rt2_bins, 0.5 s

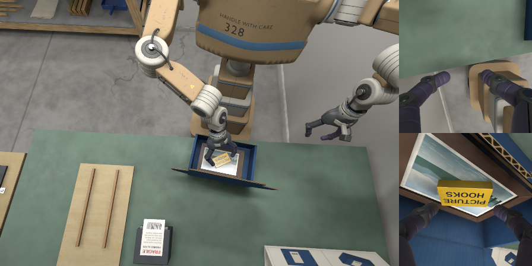R 514 -7 57, 40 29 -87, -58 81 0, 72, tips 0 -44 146, 0 45 147. L 388 296 176, 21 -4 -98, -1 -100 3, 39, tips 0 28 146, 0 -28 146. Base. Camera 656 -77 824, -29 -5 -96, -20 98 1

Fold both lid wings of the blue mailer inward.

0 127 129 160 128 128 128 86 128 119 128 128 140 129 128 128 128 128 128 128 175 128 128 128 128 128 128 128 128 128
